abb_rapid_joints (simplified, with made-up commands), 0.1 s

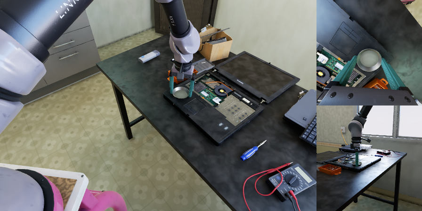R joints 25 64 0 85 -8 36 -25, 805 -369 44, 1 0 -100, 18 98 0, 72. Camera 197 -368 618, 67 11 -74, 13 -99 -3
MoveAbsJ [24.8,63.7,-0.5,84.8,-7.9,36.1,-25.3], v10, fine, tool0;
g_MoveTo 72.3;

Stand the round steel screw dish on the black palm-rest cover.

g_MoveTo 80.0;
